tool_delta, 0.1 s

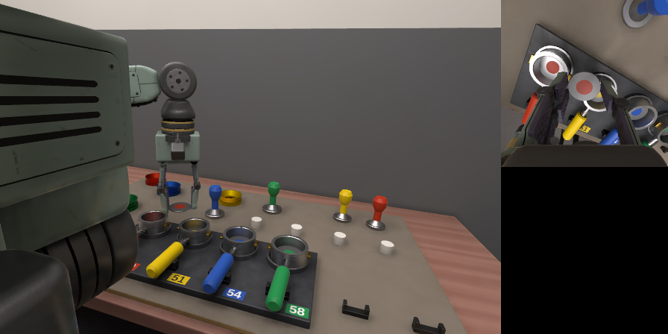R -139 236 539, 1 100 0, 97 -1 23, 46. Base. Camera 336, 2 27 96, 100 -6 0

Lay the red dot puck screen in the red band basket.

R511458503501500500498 B500500500
